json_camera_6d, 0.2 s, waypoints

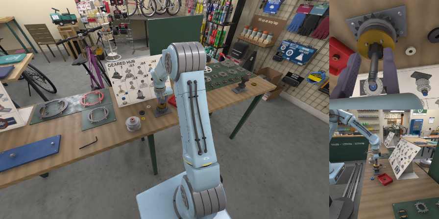R -28 -48 812, 0 71 70, -91 29 -29, 37. Camera 640, 0 -71 -71
{"arm": {"position": [-0.028, -0.048, 0.812], "rotation": [0.409, 0.642, -0.648, -0.913, 0.286, -0.293], "gripper": 0.037}}

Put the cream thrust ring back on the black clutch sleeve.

{"arm": {"position": [-0.029, -0.070, 0.788], "rotation": [0.408, 0.642, -0.649, -0.913, 0.285, -0.292], "gripper": 0.037}}
